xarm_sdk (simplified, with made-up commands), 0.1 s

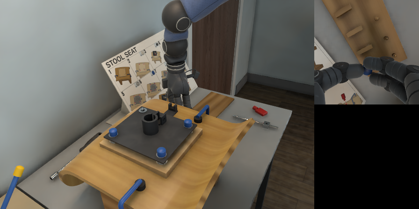R 331 -862 63, -1 0 -100, -5 100 0, 3, tips 0 -16 159, 15 4 158, -15 16 161. Base. Camera 601 -107 625, -21 -81 -54, -95 29 -7
arm.set_servo_cartesian([331.1, -862.0, 63.3, 179.9, -0.5, -177.2])
arm.set_gripper_position(18)
arm.move_thumb(0.0, -16.1, 158.6)
arm.move_index(15.2, 3.7, 158.3)
arm.move_middle(-15.2, 15.7, 161.2)
base.move(0.0, 0.0, 0.0)

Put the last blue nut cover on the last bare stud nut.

arm.set_servo_cartesian([331.7, -862.0, 109.7, 179.9, -0.5, -182.7])
arm.set_gripper_position(0)
arm.move_thumb(0.0, -12.0, 156.5)
arm.move_index(15.2, 3.4, 158.2)
arm.move_middle(-15.2, 8.7, 157.2)
